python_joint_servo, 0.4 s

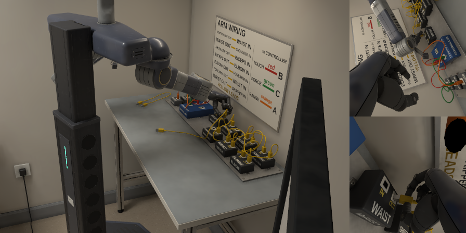R joints -10 65 -81 34 13 -95 62, 615 -123 864, -17 -64 -75, 92 -37 11, 2, tips 17 34 106, 21 56 109, 6 45 63, -10 43 56, -22 42 51. L joints 94 48 -77 122 85 -61 -97, 457 242 1053, 85 1 -53, -1 100 0, 20, tips 15 -23 124, 15 -71 126, 6 -44 74, -10 -41 66, -21 -39 60. Torso joints 601. Base. Camera -688 -1158 1637, 61 66 -43, 74 -67 3
right.servo_j([-0.180, 1.131, -1.415, 0.602, 0.233, -1.653, 1.074])
right.gripper.move(0.002)
right.move_thumb(0.017, 0.034, 0.106)
right.move_index(0.021, 0.056, 0.109)
right.move_middle(0.006, 0.045, 0.063)
right.move_ring(-0.010, 0.043, 0.056)
right.move_little(-0.022, 0.042, 0.051)
left.servo_j([1.649, 0.838, -1.341, 2.132, 1.490, -1.065, -1.691])
left.gripper.move(0.020)
left.move_thumb(0.015, -0.023, 0.124)
left.move_index(0.015, -0.071, 0.126)
left.move_middle(0.006, -0.044, 0.074)
left.move_ring(-0.010, -0.041, 0.066)
left.move_little(-0.021, -0.039, 0.060)
torso.move(0.601)
base.move(0.000, 0.000, 0.000)

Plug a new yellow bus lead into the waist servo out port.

right.servo_j([-0.222, 1.138, -1.404, 0.543, 0.241, -1.629, 1.072])
right.gripper.move(0.001)
right.move_thumb(0.019, 0.047, 0.099)
right.move_index(0.021, 0.043, 0.100)
right.move_ring(-0.010, 0.042, 0.056)
right.move_little(-0.021, 0.042, 0.051)
left.servo_j([1.646, 0.840, -1.339, 2.129, 1.490, -1.065, -1.690])
left.move_index(0.015, -0.071, 0.125)
